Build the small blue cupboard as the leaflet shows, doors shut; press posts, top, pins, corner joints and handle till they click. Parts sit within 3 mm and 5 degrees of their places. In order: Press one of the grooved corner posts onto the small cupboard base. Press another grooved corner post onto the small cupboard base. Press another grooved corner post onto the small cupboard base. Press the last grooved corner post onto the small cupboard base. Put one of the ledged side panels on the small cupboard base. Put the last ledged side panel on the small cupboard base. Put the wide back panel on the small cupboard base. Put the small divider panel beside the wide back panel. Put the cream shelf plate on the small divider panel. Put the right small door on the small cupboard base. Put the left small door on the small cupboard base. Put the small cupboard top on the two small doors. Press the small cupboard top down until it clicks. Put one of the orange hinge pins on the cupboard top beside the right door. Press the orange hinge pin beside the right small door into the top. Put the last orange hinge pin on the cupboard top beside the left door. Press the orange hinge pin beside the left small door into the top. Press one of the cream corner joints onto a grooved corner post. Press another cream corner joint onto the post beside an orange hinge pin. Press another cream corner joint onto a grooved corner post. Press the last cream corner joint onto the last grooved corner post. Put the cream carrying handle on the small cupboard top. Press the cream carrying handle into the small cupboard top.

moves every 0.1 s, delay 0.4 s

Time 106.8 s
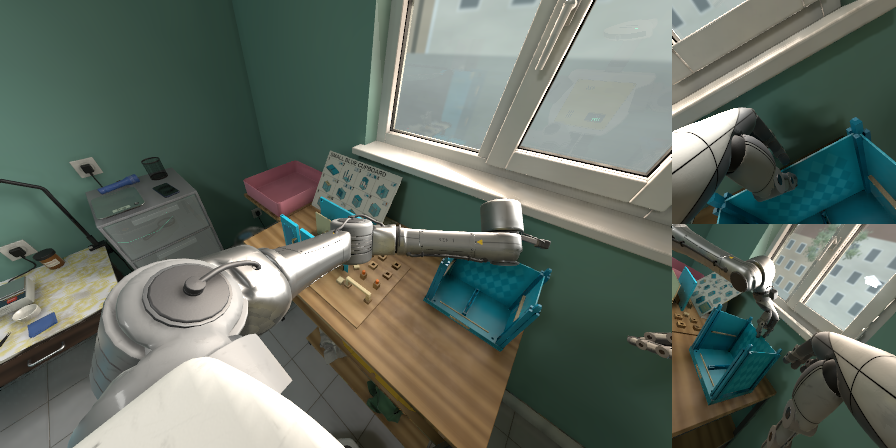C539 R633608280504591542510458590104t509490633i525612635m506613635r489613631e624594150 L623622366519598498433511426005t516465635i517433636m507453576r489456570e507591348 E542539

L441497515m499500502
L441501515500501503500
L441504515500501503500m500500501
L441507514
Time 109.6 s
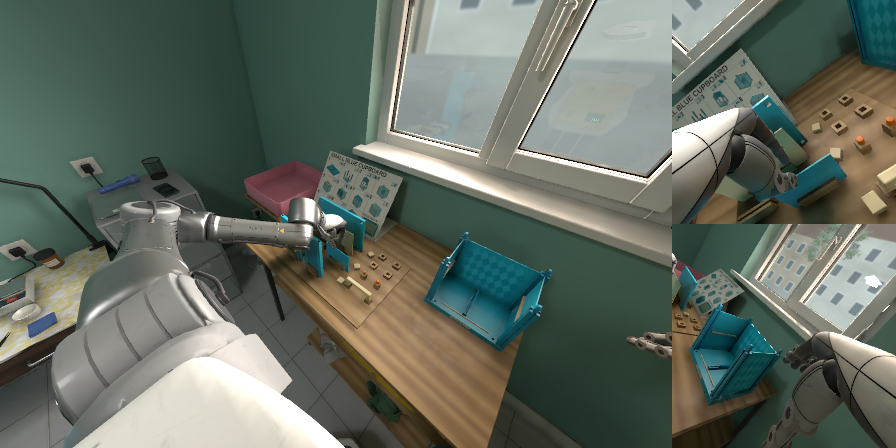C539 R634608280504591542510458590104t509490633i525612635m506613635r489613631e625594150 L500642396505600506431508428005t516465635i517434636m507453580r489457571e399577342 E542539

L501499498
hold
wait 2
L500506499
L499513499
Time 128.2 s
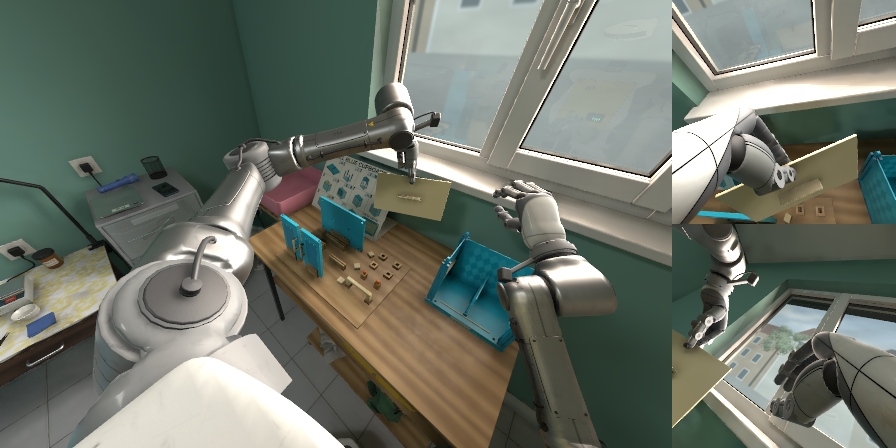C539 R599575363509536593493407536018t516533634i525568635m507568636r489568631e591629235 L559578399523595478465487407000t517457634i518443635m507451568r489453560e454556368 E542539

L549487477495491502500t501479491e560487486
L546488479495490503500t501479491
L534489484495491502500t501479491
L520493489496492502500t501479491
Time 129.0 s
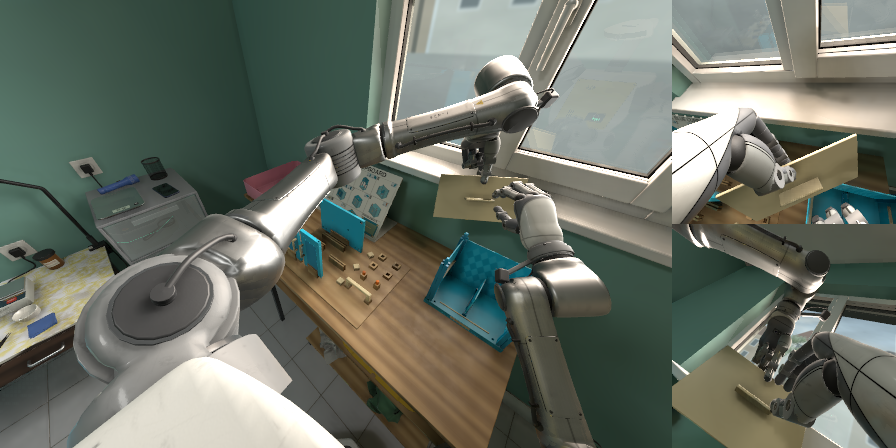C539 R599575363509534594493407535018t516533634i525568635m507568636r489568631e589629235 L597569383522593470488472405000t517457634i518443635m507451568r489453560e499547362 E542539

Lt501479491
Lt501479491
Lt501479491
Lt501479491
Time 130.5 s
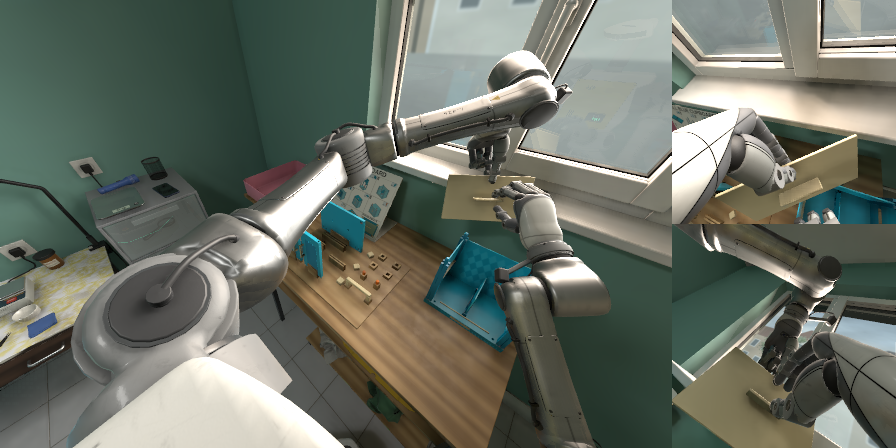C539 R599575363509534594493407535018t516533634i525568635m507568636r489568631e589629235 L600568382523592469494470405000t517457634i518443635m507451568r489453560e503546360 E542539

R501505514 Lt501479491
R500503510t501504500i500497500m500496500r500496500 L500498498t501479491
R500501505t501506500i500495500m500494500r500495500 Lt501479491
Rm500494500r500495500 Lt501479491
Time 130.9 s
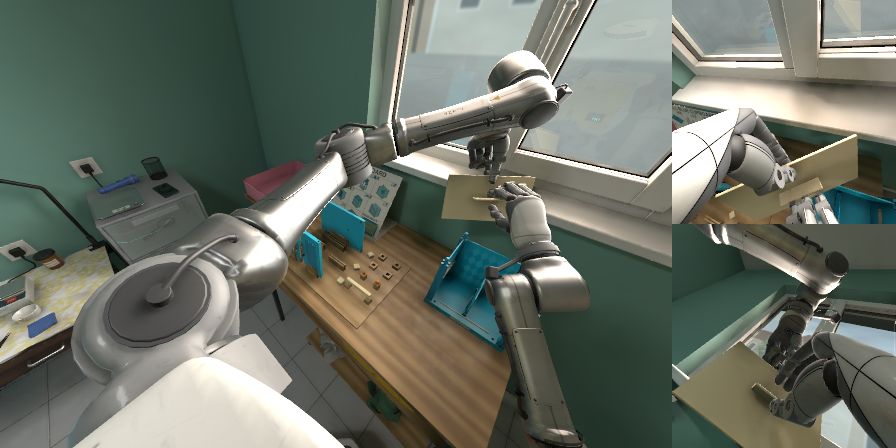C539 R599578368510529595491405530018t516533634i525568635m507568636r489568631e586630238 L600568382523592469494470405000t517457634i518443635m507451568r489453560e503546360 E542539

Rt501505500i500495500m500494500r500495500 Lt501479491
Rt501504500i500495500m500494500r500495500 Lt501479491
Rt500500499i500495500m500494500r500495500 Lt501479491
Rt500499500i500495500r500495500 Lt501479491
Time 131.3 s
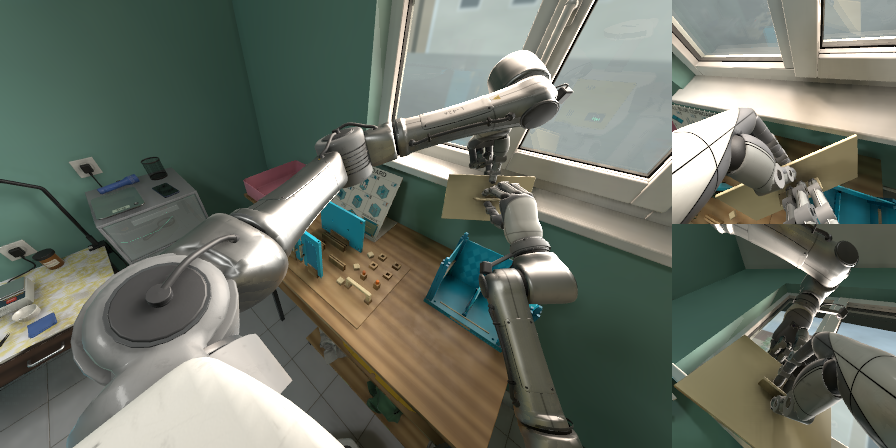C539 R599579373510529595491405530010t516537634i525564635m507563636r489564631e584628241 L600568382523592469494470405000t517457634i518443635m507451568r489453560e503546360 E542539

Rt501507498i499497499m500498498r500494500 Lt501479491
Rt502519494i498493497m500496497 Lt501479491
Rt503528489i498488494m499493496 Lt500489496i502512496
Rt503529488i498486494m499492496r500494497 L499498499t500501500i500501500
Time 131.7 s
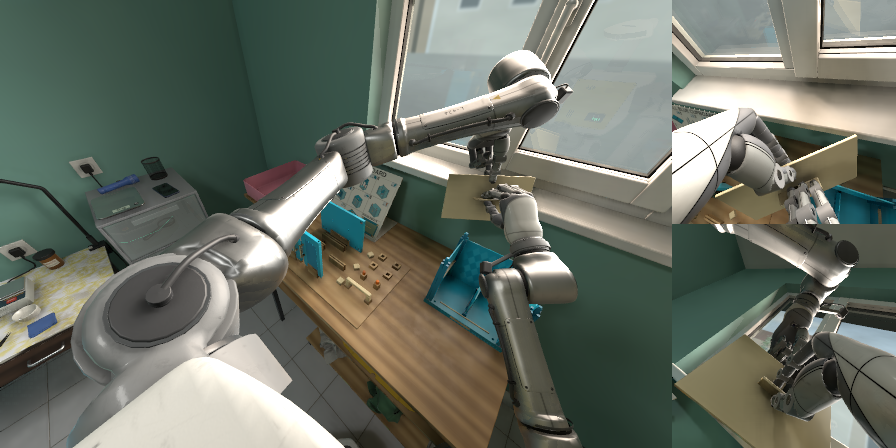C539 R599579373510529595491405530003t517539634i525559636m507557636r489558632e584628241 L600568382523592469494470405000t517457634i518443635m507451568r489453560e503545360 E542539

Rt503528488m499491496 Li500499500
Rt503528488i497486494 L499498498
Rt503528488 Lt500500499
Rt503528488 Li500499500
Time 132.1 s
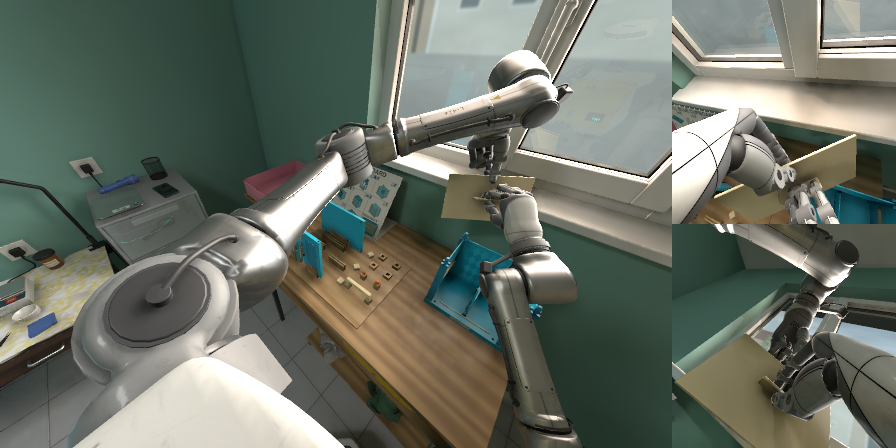C539 R599579373510529595491405530000t517541634i525558635m506556635r489555632e584628241 L600568382523592469494470405000t517458634i518443636m507451568r489453560e503546360 E542539

Rt503528488 Lt499504500i499495499m500500501
Rt503528488m500492496 Lt499506501i499492499m500500502r500502505
Rt503528488 Lm500502507
Rt503528488 L499494500t500502500i500497500m500501505r500501506
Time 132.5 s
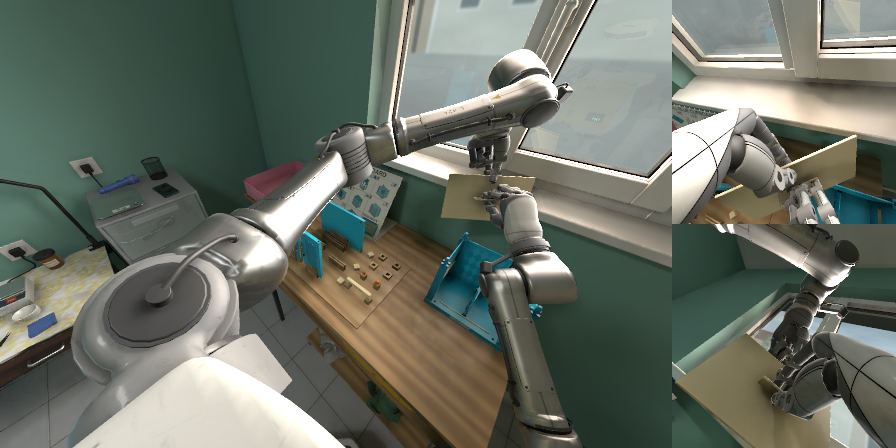C539 R599579373510529595491405530000t517541634i526558635m506556636r489554632e584628241 L600568382523592469494470405000t517460634i518441636m507451568r489453560e503545360 E542539

Rt503528488 L499487503t500501500i500499501m500501507r500501506
R500499498499501500500t503528488 L498480504501503499500t499504500i499496501m500500506
R500499498497502501500t503528488 L496477504503507498500i499496500r500501503
R499499498493504502500t503528488 L494483503505511497500
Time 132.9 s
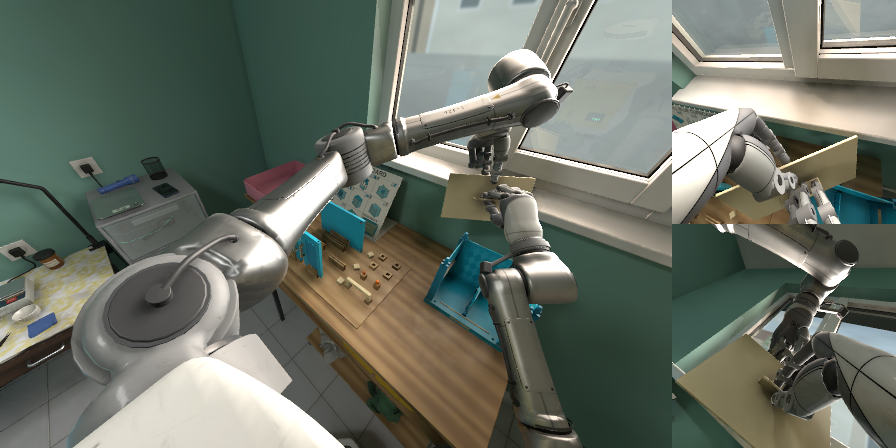C539 R599579373510529595491405530000t517541634i526558635m507556636r489554632e584628241 L600568382523592469494470405006t516465634i517434635m507453573r489455565e503545360 E542539

R499500497489506504500t503528488i496486493 L492493502507515496500m500500501
R500502495486508505500t503528488 L489504501507517495500r500500501
R502506494484508505500t503528488 L486509500507518495500
R503509492484509505500t503528488i498484493e503495507 L484513501507518495500e468516511
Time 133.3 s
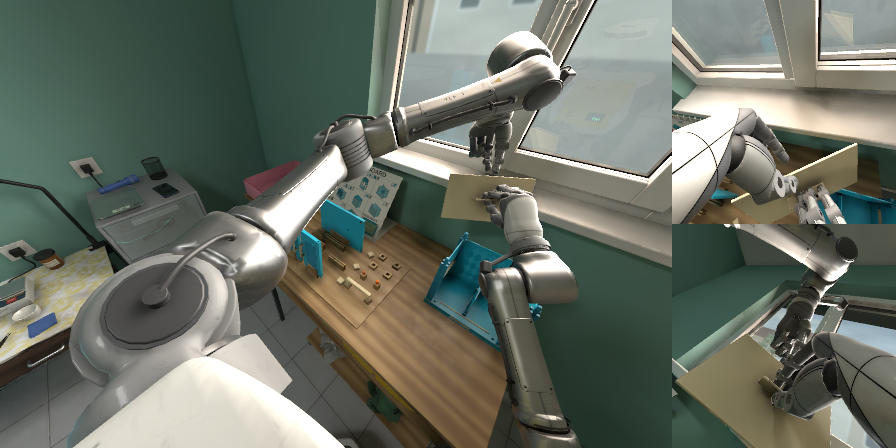C539 R599580372512532594493406533000t517541634i526558635m507556636r489554632e583628242 L599560384522593470487472405011t515469634i516430635m507453579r489456570e502542360 E542539

R505511489484509506500t503527488e511494504 L482515501507518494500
R506513487484509506500t503527488e516492502 L479517501507517495500
R506514487484509506500t503527488e520490501 L477517501507517495500
R507515487484509505500t503527488e522488501 L476519502507517495500
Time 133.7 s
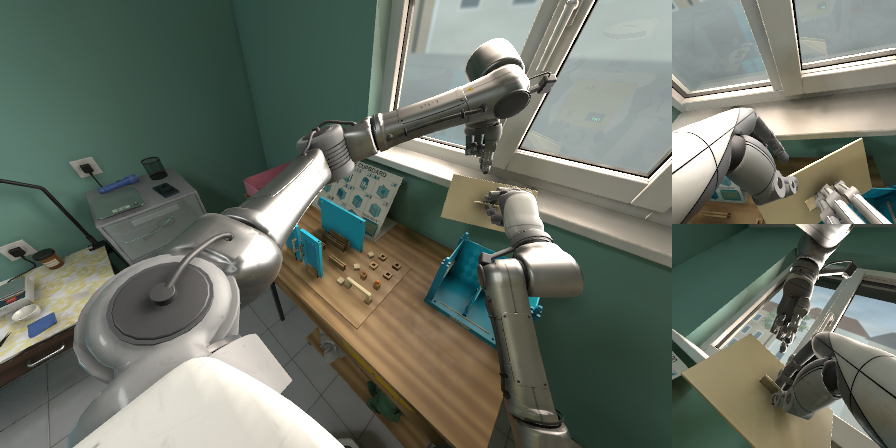C539 R600583371518551584503415552000t517542634i524559635m507556636r489553631e580628244 L595562385521594474463484409012t515469634i516430635m507453580r489456571e494545364 E542539

R508516486484509505500t503527488e523486502 L475520502506518495500
R508516486484508505500t503527488i497485493e523484503 L474520502506518495500
R508517486483508506500t503527488e522483504 L473519502507517495500
R508516487483509506500t503527488e522481506 L472518502507517495500
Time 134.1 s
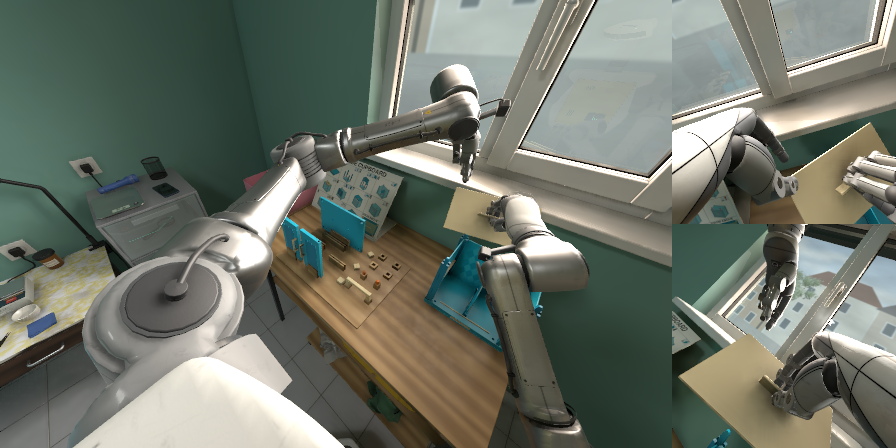C539 R603589365523570567518429568000t517542634i525558635m507556636r489553631e585625245 L586569387522595479441497420012t515469634i516430635m507453580r489456571e478552368 E542539

R507515487483509506500t503528488e521479508 L472518503507517495500
R507514488484509506500t503528488e520478509 L473517503506518495500
R507512490484508506500t503528488e518476511 L474517503506518495500
R506510492484508506500t503528488e516474513 L474516503507517495500
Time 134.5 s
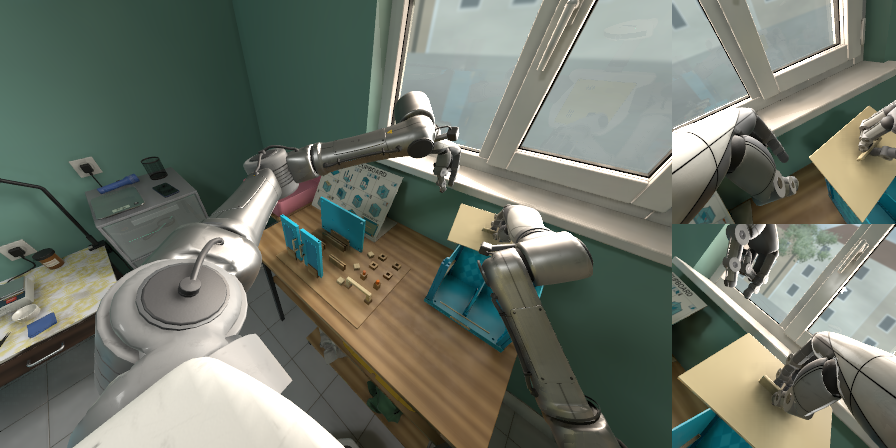C539 R607598359524585546532448579000t517542634i526558635m507556636r489553631e594620245 L575578388524596484423509437012t515469634i516430635m507453580r489456571e461560369 E542539

R505509493484508505500t503528488e509475517 L475515502507517495500
R504507495485508505500t503528488e505478517 L477514501507518495500
R502505497488506504500t503528488e506478515 L479514501506518495500
R501503498491505503500t503528488e506481511 L481515502507517496500
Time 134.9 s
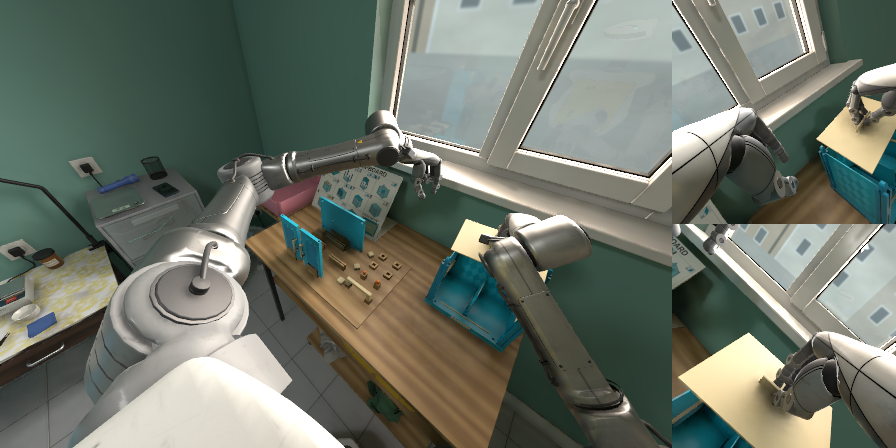C539 R609604355521595523545470584000t517542634i526558635m507556636r489553631e602612248 L565585390527595487411520460012t515469634i516430635m507453580r489456571e446564367 E542539

R501501498494503502500t503528488 L484515501507517496500
R501500498496502501500t503528488 L487516500507517495500
R500499499498501501500t503528488 L490517500507517495500
R500499499t503528488 L493517499506515496500
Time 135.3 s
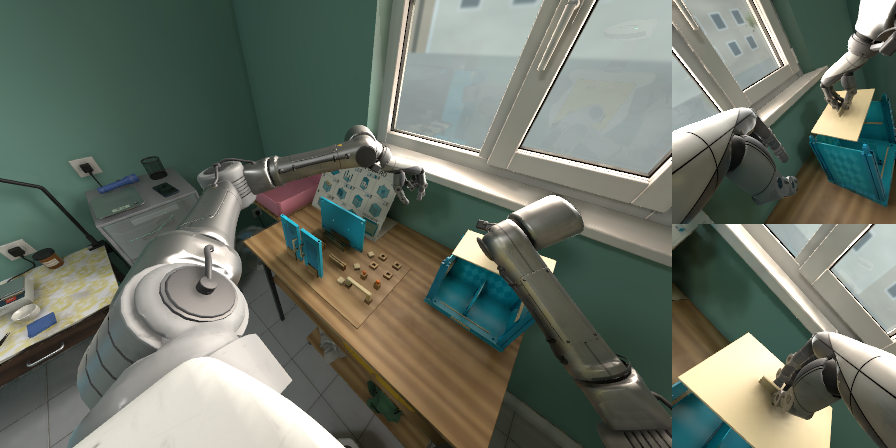C539 R611608352516599502555489583000t517542634i526558635m507556636r489553631e606603253 L556591391531594489406530485012t515469634i516430635m507453580r489456571e436565364 E542539

Rt503528488 L496515498504512497500
R500499498500500500500t503528488 L498510498503508499500
R500499498t503528488 L499506499502505500500
Rt503528488
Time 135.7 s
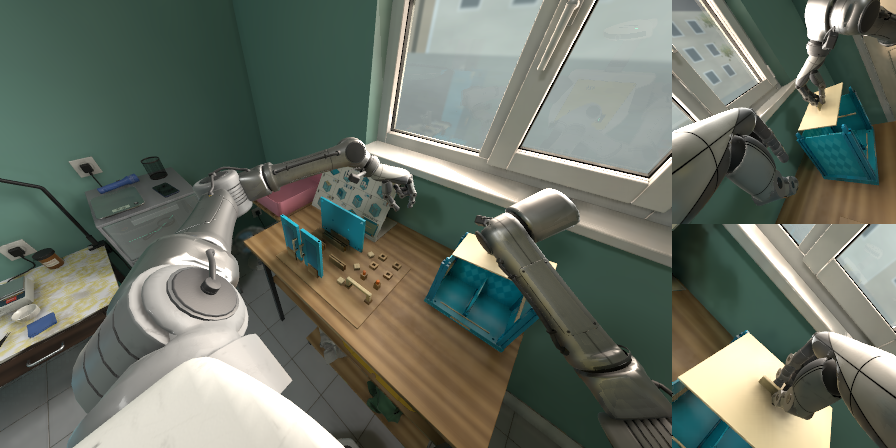C539 R611608352514599497557494582000t517542634i526558635m507556636r489553631e606600256 L551599392535593491407536511012t515469634i516430635m507453580r489456571e432570362 E542539

Rt503528488
Rt503528488 L500499498
Rt503528488
Rt503528488
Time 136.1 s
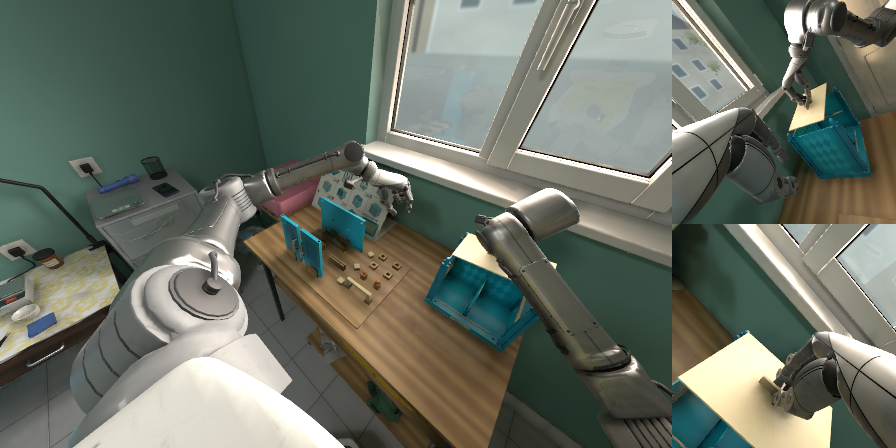C539 R611609352514599497557495582000t517542634i526558635m507556636r489553631e606600256 L550603392537593491410538522012t515469634i516430635m507453580r489456571e434575362 E542539

Rt503528488
Rt503528488
R500502498498500500500t503528487
R500504498497499500500t503528487
R500506499496499499500t503527488
R500506499496499499500t502527488
R499506498t502527488
R500506498t502527488
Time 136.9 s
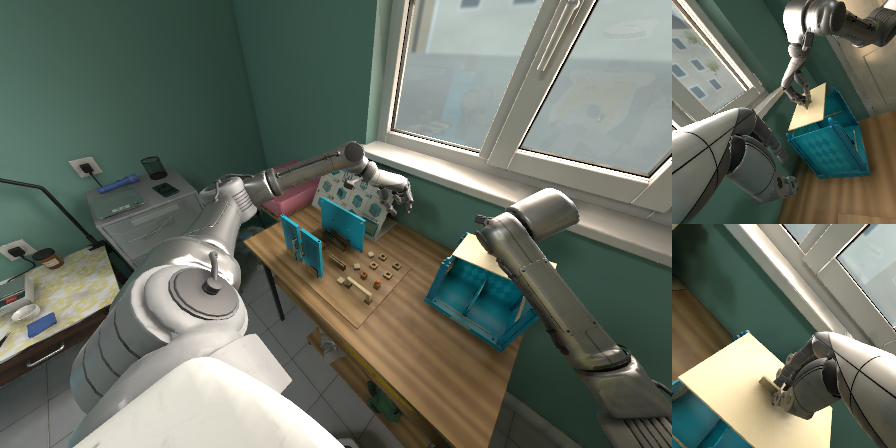C539 R611609352514599496557495582000t517542634i526558635m507556636r489553631e606600256 L550603392536593491410537522012t515469634i516430635m507453580r489456571e434575362 E542539

R500508498t502527488
R500509499t502527488
R500511499t502527488
R500512499501500501500t502527488i496484493
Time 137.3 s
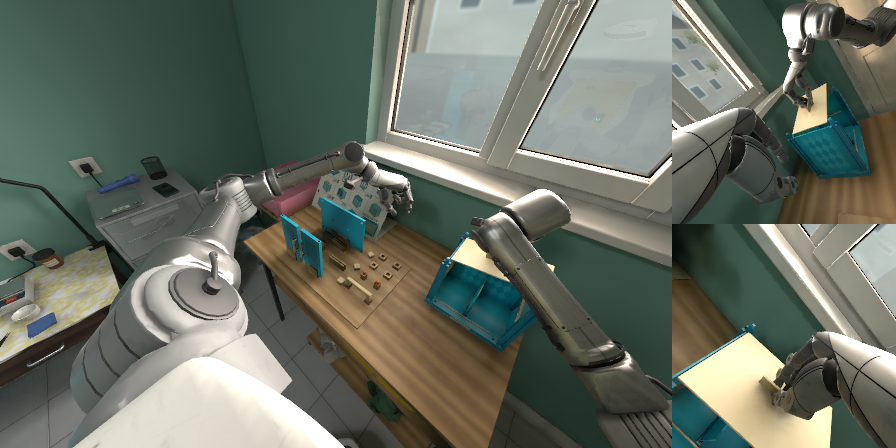C539 R611612352515598491556499583000t517542634i526558635m507556636r489553631e606599257 L550603392536593491410537522012t515469634i516430635m507453580r489456571e434575362 E542539

R499512498t502527488
R499509498501500501500t502527488
R500504499t502527488i498484493
Rt502527488
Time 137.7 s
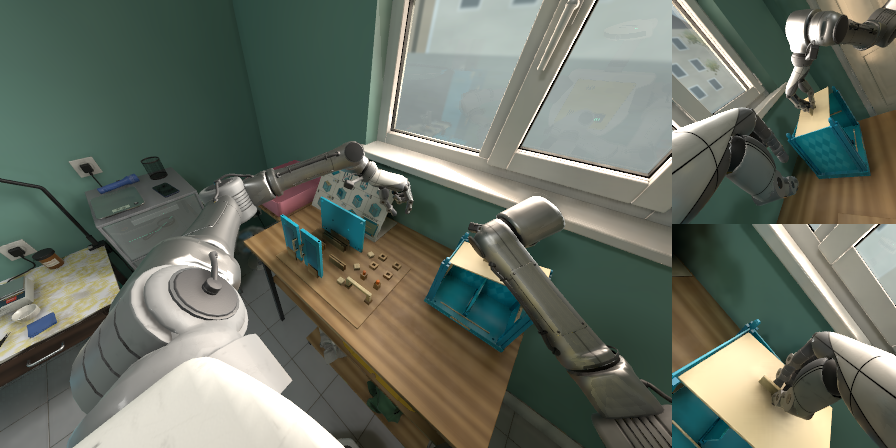C539 R611616352515598491556499583000t517542634i526558635m507556636r489553631e605601256 L550603392536593491410537522012t515469634i516430635m507453580r489456571e434575362 E542539

Rt502527488
R500499498t502527488
Rt502527488
Rt502527488
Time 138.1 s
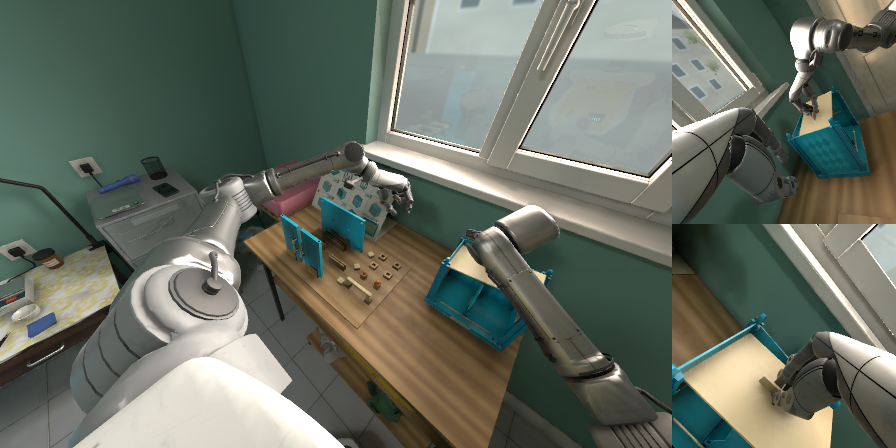C539 R611620352514599492556499583000t517542634i524559635m507556636r489553631e604604254 L550603392536593491410537522012t515469634i516430635m507453580r489456571e434575362 E542539

Rt502527488
Rt502527488
R501499498t502527488
Rt502527488
Rt502527488
Rt502527488
Rt502527488
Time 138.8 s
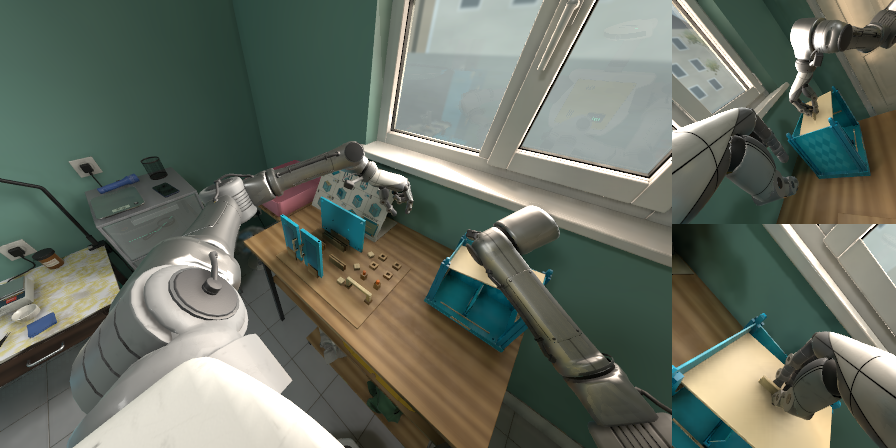C539 R611621352514599492556499583000t517542634i526558635m507556636r489553631e604604254 L550603392536593491410537522012t515469634i516430635m507453580r489456571e434575362 E542539

R499499499500501499500t502527488
R499503499t502527488
R499507499t502527488
R500514498501500501500t502527488r500495497
R501519497503500503500t502527488
R502523496505500504500t502527488
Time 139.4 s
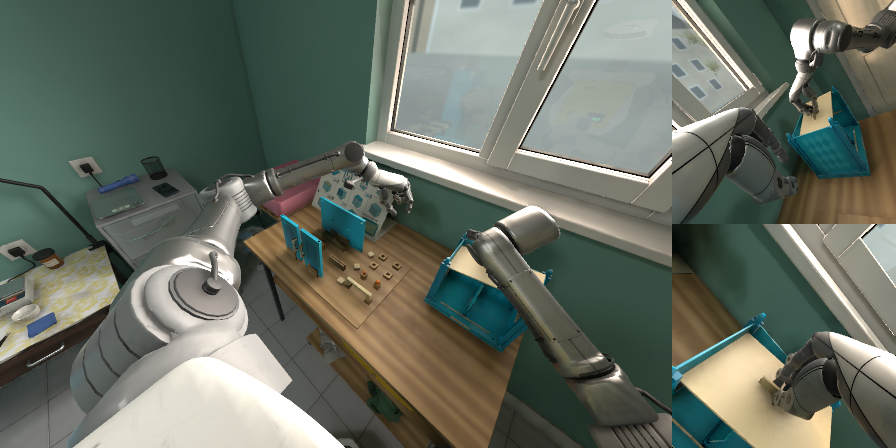C539 R611621352514599492557499582000t517542634i526558635m507556636r489553631e604604254 L550603392536593491410537522012t515469634i516430635m507453580r489456571e434575362 E542539

R503524496506500506500t502527488e501515484
R503524496506500506500t502527488e501514485
R502522497506500506500t502527488e499513486
R501517497504500504500t502527488r501495498
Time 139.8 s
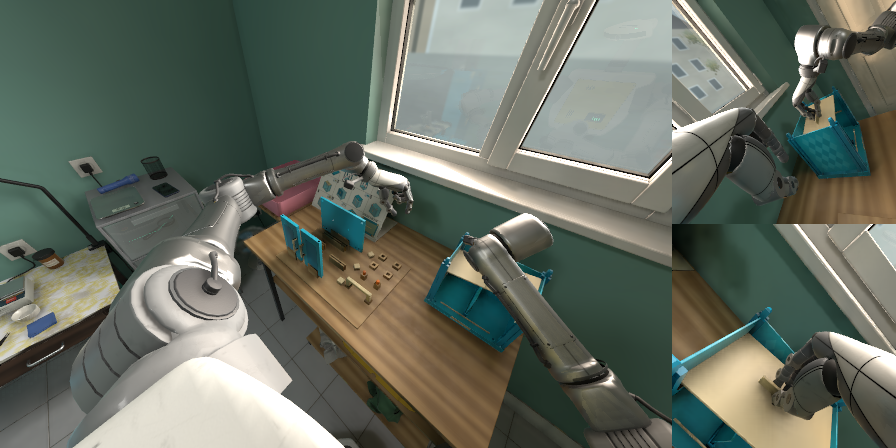C539 R611626352513599493557498582000t517542634i526558635m507556636r488553631e603607252 L550603392536593491410537522012t515469634i516430635m507453580r489456571e434575362 E542539

R500512498t502527488
R500507498t502527488
R500502499501500500500t502527488
Rt502527488
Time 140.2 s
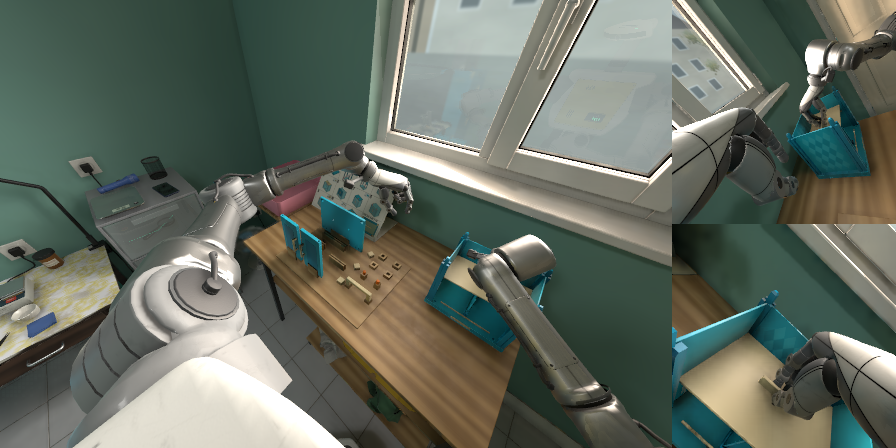C539 R611636352505600501557497582000t517542634i526558635m507556636r488553631e603613246 L550603392536593491410537522012t515469634i516430635m507453580r489456571e434575362 E542539

Rt502527488
Rt502527488
Rt502527488 L500499499
Rt502520492i497489495m499494497r500496498
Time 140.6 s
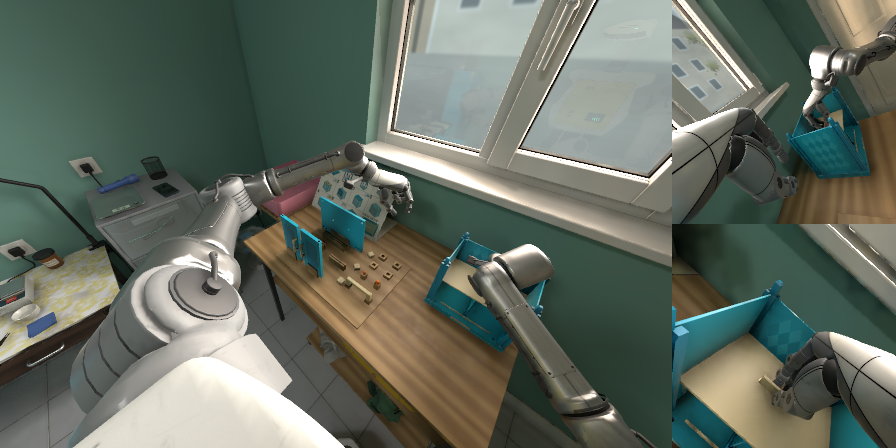C539 R612640352504600502557496582000t517542634i526558635m507556636r489554631e603615244 L550603392536593491410537522012t515469634i516430635m507453580r489456571e434575362 E542539

R500499499t500506498i499497499m500498499r500499500
R500498499t500499500i500501500m500501500r500501500
hold
Ri500501500m500501500r500501500
Rt500500499i500501500m500501500r500501500
Rt500497500i500503500m500504500r500503500
R500499498t499494500i500507500m500509500r500509500
Rt499493500i500507500m500509500r500509499
Rt499497500i499504500m499506500r500509500
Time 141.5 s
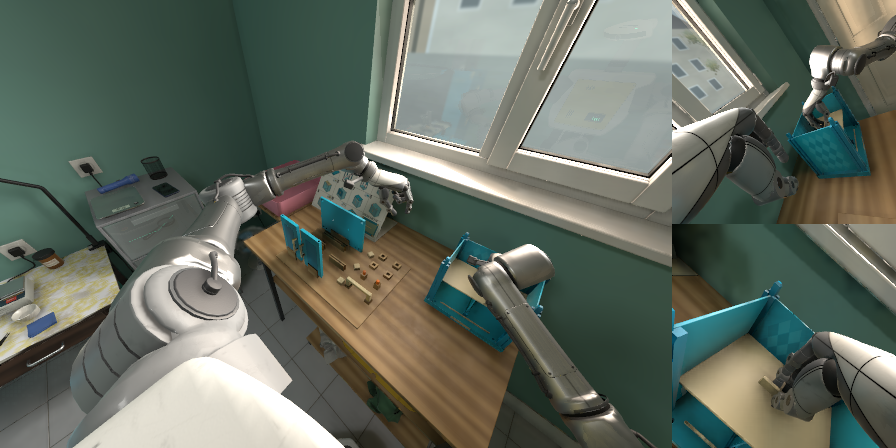C539 R611640352503600503557496582003t517539635i526560635m507558636r489555632e603615244 L550603392536593491410537522012t515469634i516430635m507453580r489456571e434575362 E542539

hold
R500496499
R500491499
R500481498
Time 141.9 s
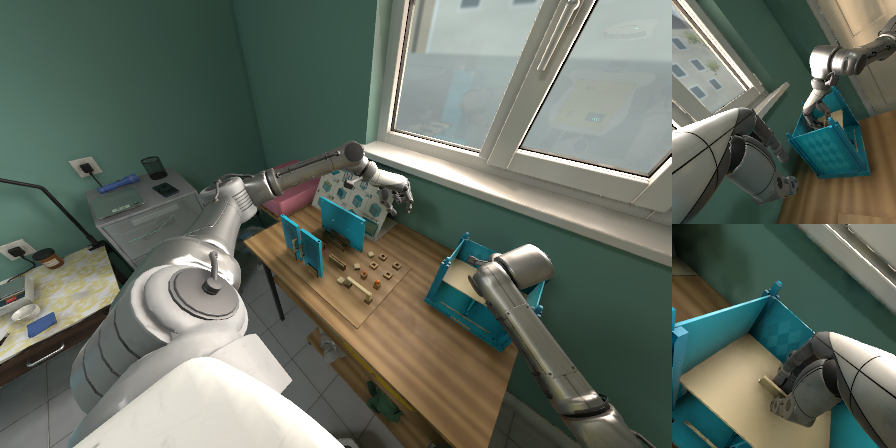C539 R611640352504600503557496582018t516533634i526567635m507567636r489564631e603615244 L550603392536593491410537522012t515469634i516430635m507453580r489456571e434575362 E542539

R500468498
R500458499
R500453499
R500451499
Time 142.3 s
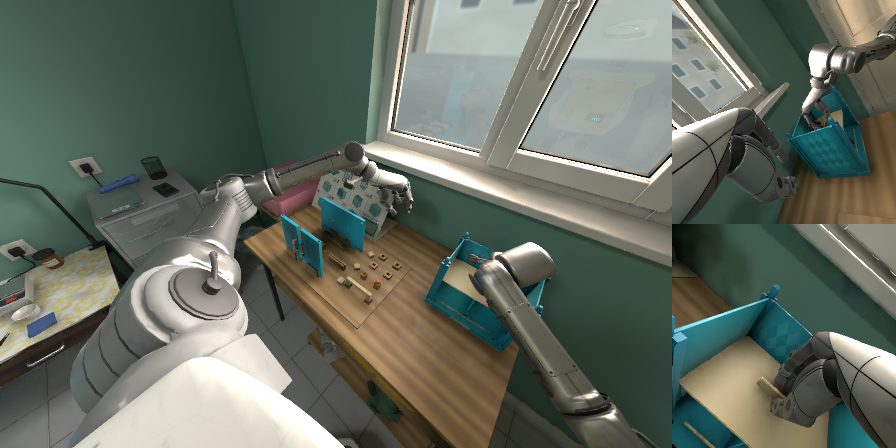C539 R611638352504600503557496582018t516533634i525568635m506568636r489568631e603615244 L550603392536593491410537522012t515469634i516430635m507453580r489456571e434575362 E542539

R500453498e508476515
R500460498e508478513
R500472498
R499484498
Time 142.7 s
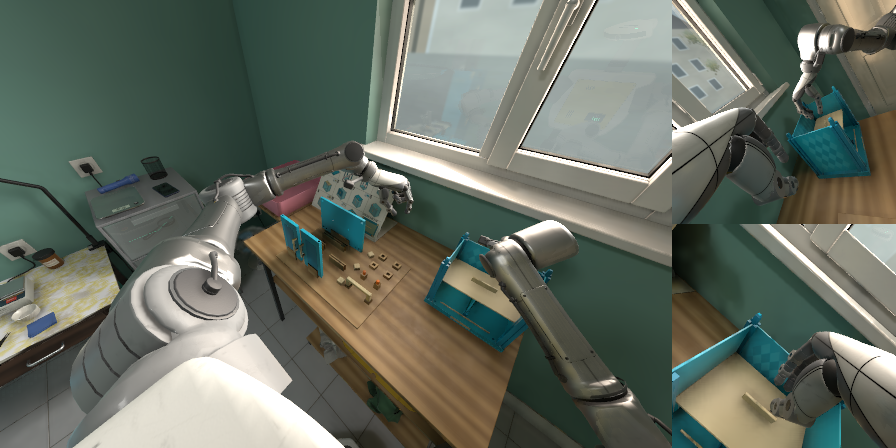C539 R611621352503600503557495582018t516533634i525568635m506568636r489568631e605609248 L550603392536593491410537522012t515469634i516430635m507453580r489456571e434575362 E542539

R500492499
R500497499
hold
hold
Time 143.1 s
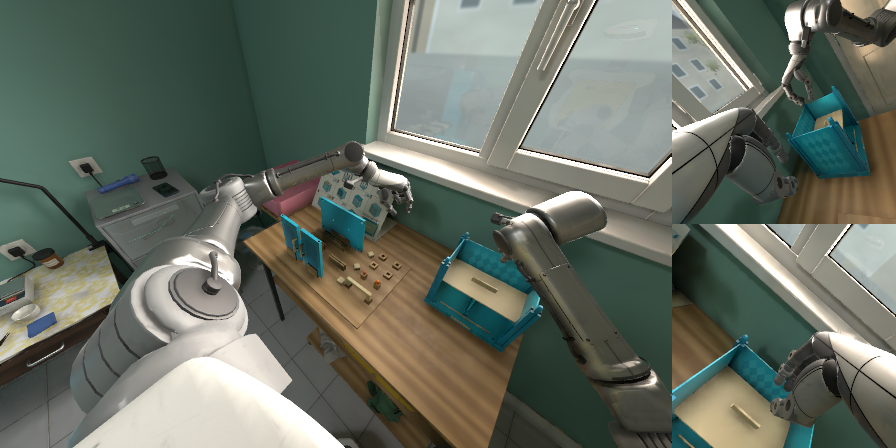C539 R611607352503600503557496582018t516533634i525568635m506568636r489568631e608602253 L550603392536593491410537522012t515469634i516430635m507453580r489456571e434575362 E542539

B499502501
B497510502
B493522502
B489535503
L495500501500500499500 B486546504
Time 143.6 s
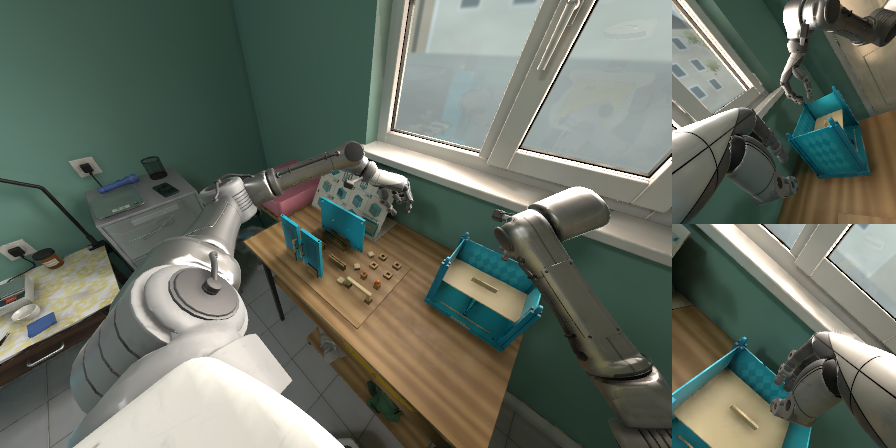C539 R611606352503600503557496582018t516533634i525568635m506568636r489568631e608601253 L550603392536593491410537522012t515469634i516430635m507453580r489456571e434575362 E542539

B483554506
B481559506
B481560506
B482558506
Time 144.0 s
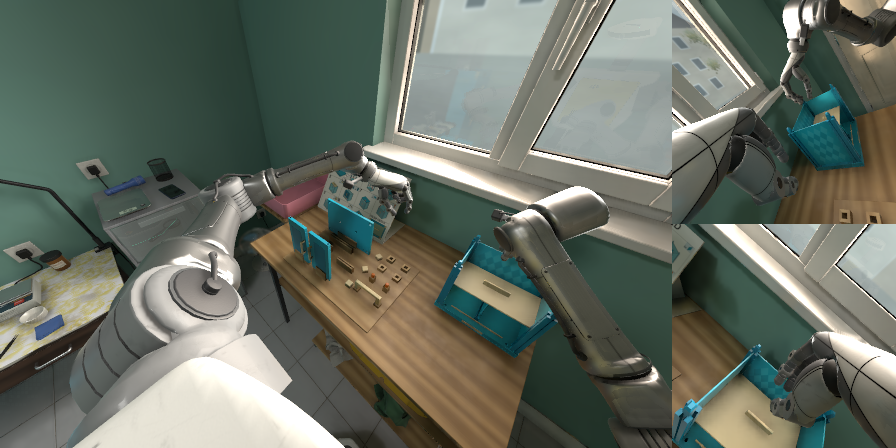C539 R611606352503600503557496582018t516533634i525568635m506568636r489568631e609601253 L549603392536593491410537522012t515469634i516430635m507453580r489456571e435575361 E542539

B483554506
B485547505
B489537504
B493525503
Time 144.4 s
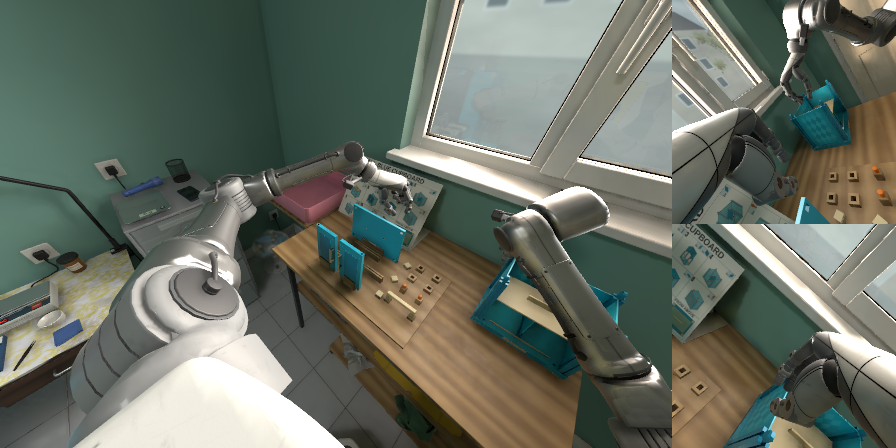C539 R611606352504600503557496582018t516533634i525568635m506568636r489568631e611601252 L550603392537593491410538522012t515469634i516430635m507453580r489456571e438575360 E542539

B496511501
hold
hold
hold
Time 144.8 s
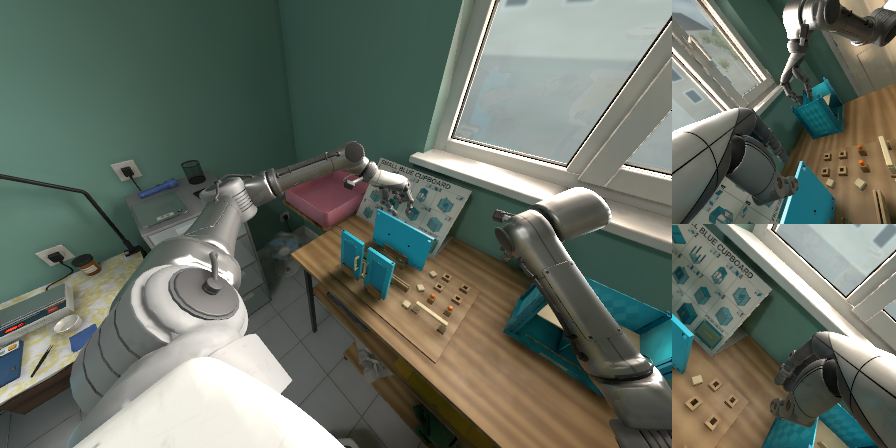C539 R612606351504600503557496582018t516533634i525568635m506568636r489568631e611601252 L551603392537593491410538522012t515469634i516430635m507453580r489456571e437575361 E542539

hold
hold
hold
hold
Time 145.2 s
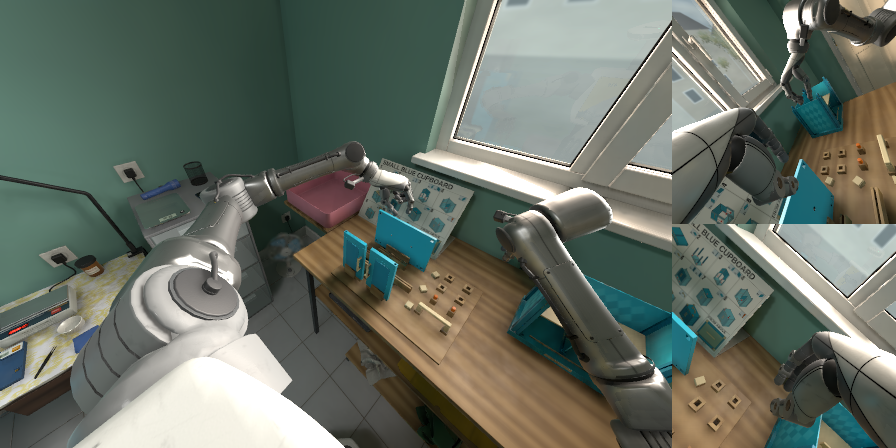C539 R612606351503600503557496582018t516533634i525568635m506568636r489568631e608601254 L550603392536593491410537522012t515469634i516430635m507453580r489456571e434575362 E542539

hold
hold
hold
E494500
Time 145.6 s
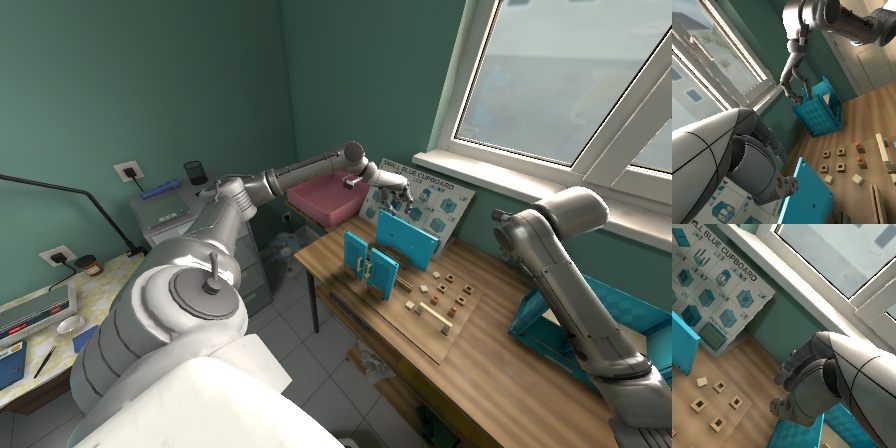C539 R611606352504600503557496582018t516533634i525568635m506568636r489568631e608601253 L550603392537593491410538522012t515469634i516430635m507453580r489456571e434575361 E542539

E472502
E439504
E404506
E377507
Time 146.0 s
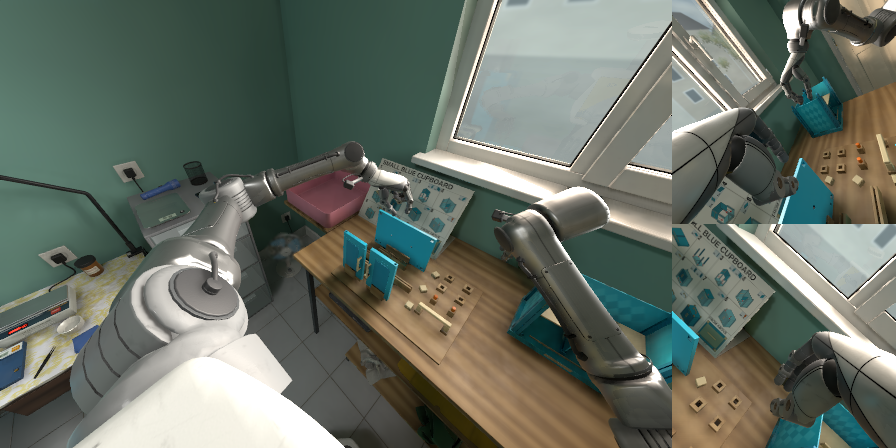C539 R611606352503600503557496582018t516533634i525568635m506568636r489568631e608601253 L550603392536593491410538522012t515469634i516430635m507453580r489456571e434575362 E542539

E366508
E372508
E395507
E431504
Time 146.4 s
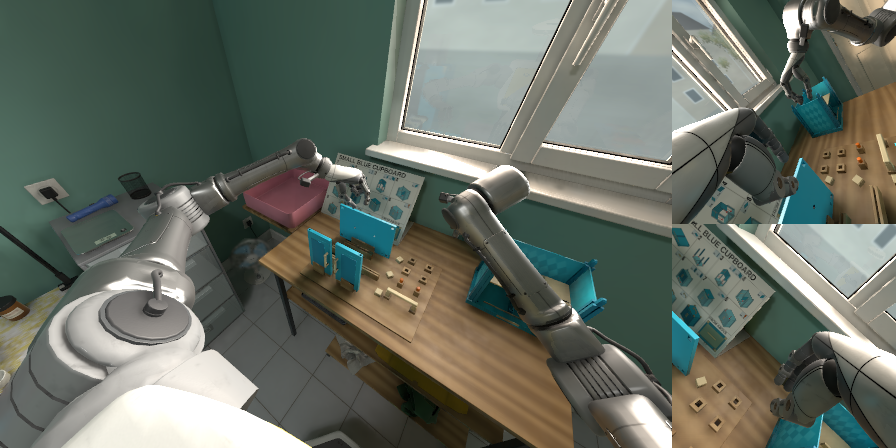C540 R577606376503600504535496594018t516533634i525568635m506568636r489568631e598600280 L508603400538593500407538499012t515469634i516430635m507453580r489456571e403574341 E527540

hold
hold
hold
hold
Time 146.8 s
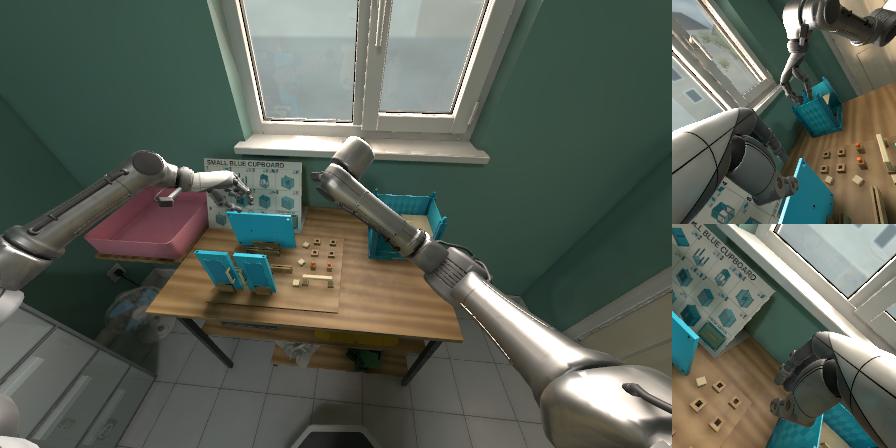C542 R496605395501600504485496599018t516533634i525568635m506568636r489568631e561600321 L423602382533593519420538454012t515469634i516430635m507453580r489456571e360574280 E498542

hold
hold
R507499498502498501500 L502498498499498500500
R515499497503496502500 L502497498498495499500
R532499495505494503500 L503498495495490498500
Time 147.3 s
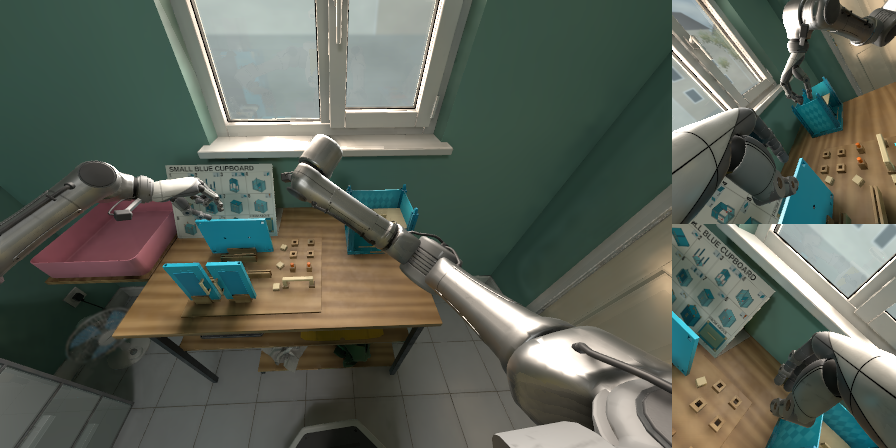C542 R482605394500600504477496597018t516533634i525568635m506568636r489568631e553600326 L411602375531593521424538447012t515469634i516430635m507453580r489456571e357574268 E493542

R547499494506493503500 L505500491493486498500
R557500493505493503500 L507504485492484498500
R560500493504494503500 L508508481492484497500
R560501493504495502500 L509511477492483497500
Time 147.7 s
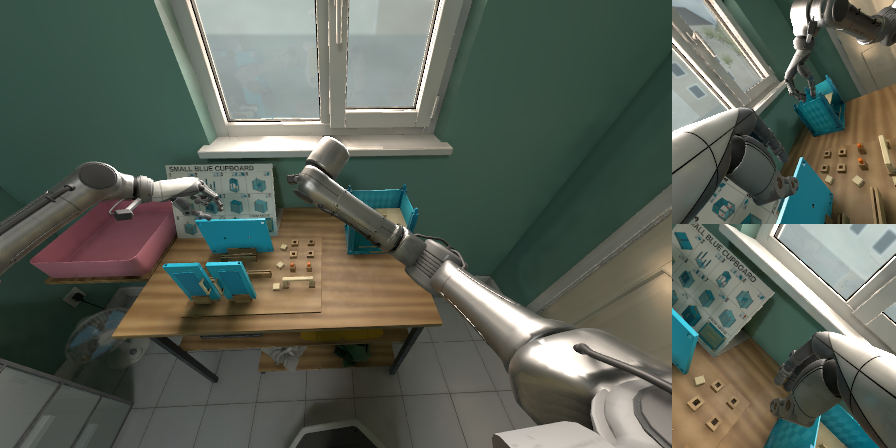C542 R486605393499600507473493596018t516533634i525568635m506568636r489568631e557601325 L411602374531593521427537443012t515469634i516430635m507453580r489456571e356573267 E493542

R559501493503495502500 L510512474492483497500
R558500493503495502500 L511512472492483497500
R559500493503496502500 L512512471492484497500
R560501493503496501500 L512511471492483496500
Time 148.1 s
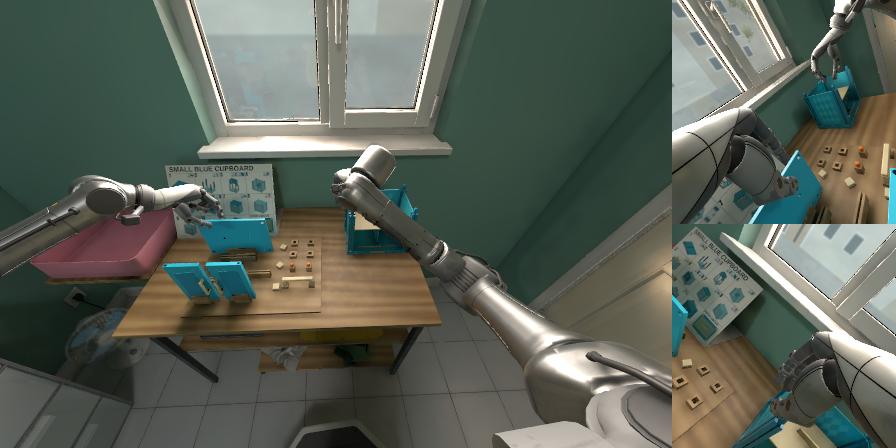C542 R507605391493599515465484592018t516533634i525568635m506568636r489568631e576608319 L413604369530594516443531424012t515469634i516430635m507453580r489456571e352570261 E493542

R560501493502496501500 L511510473492483496500
R559500493502496502500 L511509475492483497500
R559500494503496502500 L510508478491484497500
R559501494503496502500 L508508482491484497500
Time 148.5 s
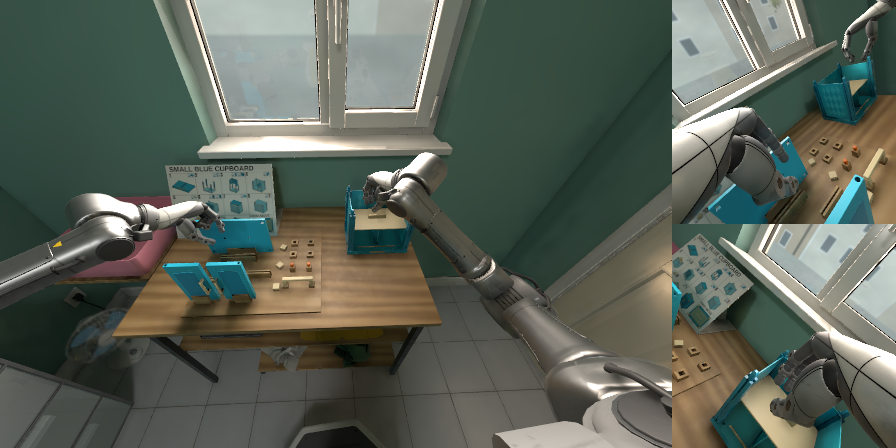C542 R531605389490598519460478589018t516533634i525568635m506568636r489568631e596611308 L417609357530594513464524410012t515469634i516430635m507453580r489456571e349570252 E493542

R559501494503496501500 L505506487492485497500
R559501493503496501500 L503505491494488498500
R558500493503496502500 L502504495496491499500
R558500493503496502500 L501503497497494500500
